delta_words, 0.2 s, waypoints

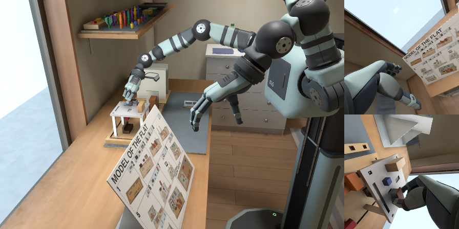R -205 532 1171, -43 90 5, -14 -1 -99, 5, tips 13 27 105, 13 51 106, 5 37 55, -8 35 49. L 95 297 543, 0 100 0, 100 0 10, 81, tips 13 10 103, 18 -89 104, 3 -89 105, -11 -90 102. Base. Camera 1458, -1 46 89, 100 1 0

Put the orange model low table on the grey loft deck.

R down 4 away 1 tipaway 0 close 5t501507498i501492498m500500500r500500500 L right 0 B500500500
